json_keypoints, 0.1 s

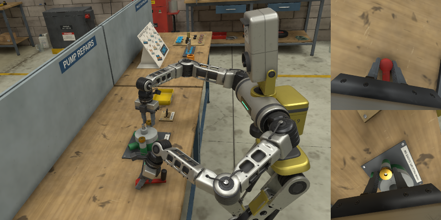R 529 -198 947, 0 0 -100, -82 57 0, 39. L 598 135 866, 52 -5 -85, -15 -99 -3, 31. Base. Camera 517 1006 1725, -5 -86 -51, -99 11 -8
{"right": {"points": [528.1, -197.5, 1066.7, 552.7, -214.4, 946.8, 504.4, -181.0, 946.6]}, "left": {"points": [535.5, 141.8, 968.5, 594.4, 110.2, 865.6, 602.2, 160.3, 867.2]}, "base": [0.0, 0.0, 0.000]}

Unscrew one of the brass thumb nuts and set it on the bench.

{"right": {"points": [528.2, -197.5, 1066.6, 536.8, -203.4, 946.6, 520.3, -192.0, 946.6]}, "left": {"points": [535.8, 141.8, 968.7, 595.1, 115.2, 865.8, 601.4, 155.4, 867.1]}, "base": [0.1, 0.0, 0.000]}
